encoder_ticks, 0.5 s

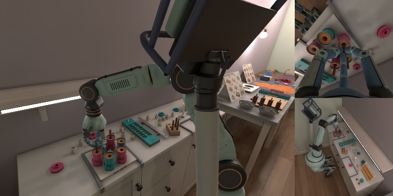R joints -43 14 86 -8 70 23, 387 326 125, 0 2 -100, 93 36 1, 6, tips 0 -10 146, 9 5 146, -11 5 146. Torso joints 88. Base. Camera -148 510 573, 70 -61 -38, -64 -76 5
1564,2210,3022,1951,2846,2313,6,0,-10,146,9,5,146,-11,5,146,88,0,0,2048

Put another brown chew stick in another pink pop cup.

1563,2203,3011,1952,2865,2311,11,0,-14,146,12,7,146,-14,7,146,88,0,0,2048
